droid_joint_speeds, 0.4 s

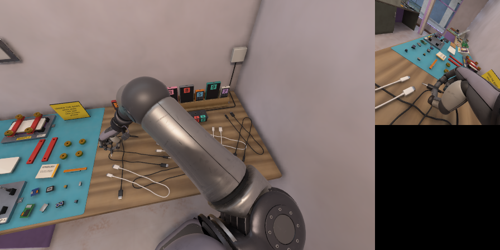R joints 115 -11 -1 74 70 -50 -97, 543 33 921, -23 19 -95, 50 86 6, 0, tips 15 30 90, 16 46 92, 5 38 53, -9 35 47. Torso joints 817. Base. Head -35 52. Camera 113 -45 1483, 50 -36 -79, -58 -81 0

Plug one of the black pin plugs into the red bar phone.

[0.07, -0.07, 0.11, -0.21, -0.05, 1.10, 0.15, 1.00, 0.000, 0.000, 0.000, 0.000, 0.000, 0.000, 0.000, 0.000, 0.000, 0.000, 0.000, 0.000, -0.001, 0.000, 0.000, 0.000, 0.00, 0.00]
